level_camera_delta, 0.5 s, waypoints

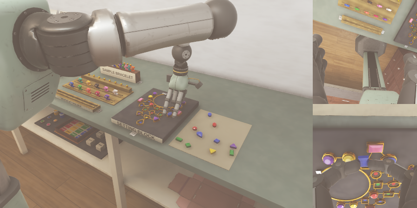R 87 535 853, -2 100 -5, -47 -6 -88, 11, tips 0 -16 129, 23 95 136, 0 12 130, -23 89 139. L -375 94 1040, 0 100 0, 94 0 -33, 126, tips 0 76 145, 23 -74 147, 0 -74 147, -23 -74 147. Base. Camera 589, -1 53 85, 100 1 0

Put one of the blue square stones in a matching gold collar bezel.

R476512508500509500489t500502499i500500500m500497499r500500500 L501500500500500500500 B500500500
